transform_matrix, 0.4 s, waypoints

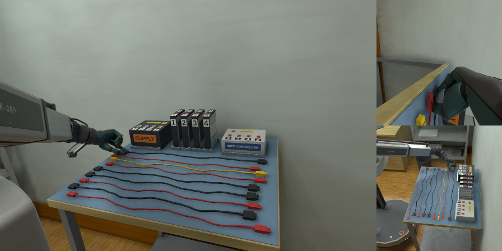R 711 260 11, 26 -70 -66, 94 35 0, 8, tips 12 29 123, 15 66 123, 6 37 87, -9 31 78, -19 32 70. Base. Camera 1 -329 386, 88 35 -31, 34 -94 -9
matrix: -0.231 0.937 0.262 0.711 0.623 0.349 -0.700 0.260 -0.747 0.002 -0.665 0.011; gripper: 0.008; thumb: 0.012 0.029 0.123; index: 0.015 0.066 0.123; middle: 0.006 0.037 0.087; ring: -0.009 0.031 0.078; little: -0.019 0.032 0.070
base: 0.000 0.000 0.000

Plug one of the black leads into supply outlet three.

matrix: -0.257 0.948 0.185 0.706 0.782 0.317 -0.537 0.256 -0.568 0.007 -0.823 0.013; gripper: 0.000; thumb: 0.015 0.036 0.120; index: 0.016 0.059 0.122; middle: 0.007 0.034 0.081; ring: -0.009 0.030 0.073; little: -0.016 0.031 0.065
